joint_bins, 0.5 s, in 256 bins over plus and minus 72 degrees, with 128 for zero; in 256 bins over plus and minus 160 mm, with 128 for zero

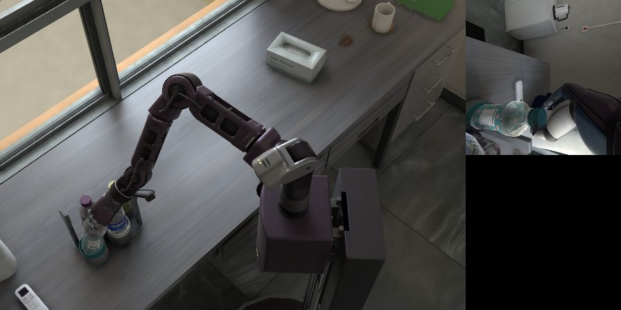R joints -67 146 31 106 -7 -21 71, 574 -132 265, 61 -21 -77, 32 95 0, 16, tips 13 19 104, 12 59 105, 6 37 53, -9 36 47, -18 35 43. Torso joints 789. Base. Camera 161 690 1747, 2 -58 -81, -100 -3 0

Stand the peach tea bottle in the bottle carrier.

128 128 128 126 129 130 128 5 128 128 128 128 128 128 128 128 128 128 128 128 128 128 128 128 128 128 128
